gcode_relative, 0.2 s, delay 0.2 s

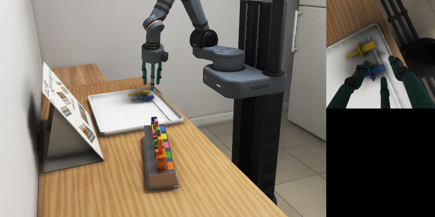R 372 -176 83, 0 -29 -96, -95 -29 8, 56. Base. Camera 771 1317 568, -27 -89 -37, -95 30 -4

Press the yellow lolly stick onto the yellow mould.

G91 G1 X1.4 Y-24.5 Z-6.8 A5.7 B-0.6 C-5.6 S55.6
